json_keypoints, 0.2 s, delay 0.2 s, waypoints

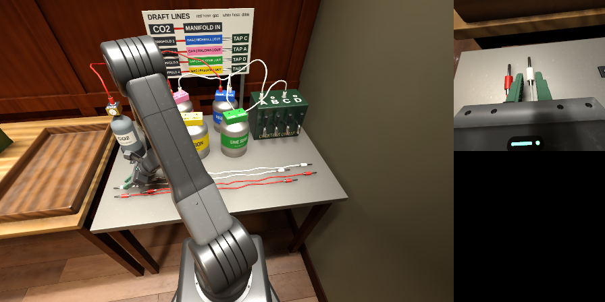R 403 387 32, -6 76 -64, 100 8 0, 21. Base. Head -2 45. Camera -87 -2 697, 71 -3 -71, -4 -100 0
{"arm": {"points": [410.3, 295.1, 108.9, 382.3, 385.2, 32.0, 422.8, 388.6, 32.0]}, "base": [0.0, 0.0, 0.000], "head": [-0.043, 0.786]}

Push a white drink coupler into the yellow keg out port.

{"arm": {"points": [410.6, 307.5, 92.0, 382.2, 397.3, 14.9, 422.7, 400.9, 14.9]}, "base": [0.0, -0.1, -0.001], "head": [-0.036, 0.786]}
